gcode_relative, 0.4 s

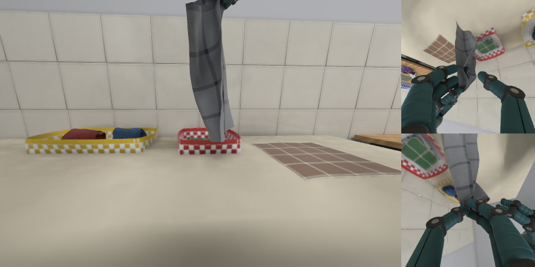R 461 -64 1122, 21 65 -73, -93 36 5, 0, tips 0 -7 147, 12 4 147, -12 5 147. L 414 14 1114, 49 -41 -77, 64 76 0, 34, tips 0 26 146, 12 -26 147, -12 -25 147. Base. Head -3 12. Camera 185 -5 934, 98 -5 -21, -5 -100 0

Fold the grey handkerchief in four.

T1 G91 G1 X0.0 Y0.0 Z0.0 A0.0 B0.0 C0.0 S0.5
T2 G91 G1 X7.5 Y-5.9 Z-14.6 A0.0 B0.0 C0.0 S29.2
T2 M100 (index) 0.0 1.1 -0.4
